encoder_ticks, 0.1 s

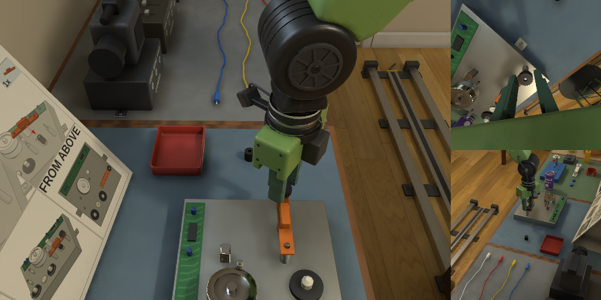R joints -8 35 111 0 34 -140, 785 97 77, 0 0 -100, -54 -84 0, 30. Torso joints 532. Base. Camera 851 473 540, 3 -70 -71, -100 -3 -1
1961,2444,3309,2049,2437,459,30,532,0,0,2048

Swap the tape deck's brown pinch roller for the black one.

1961,2444,3307,2048,2441,467,38,531,0,0,2048
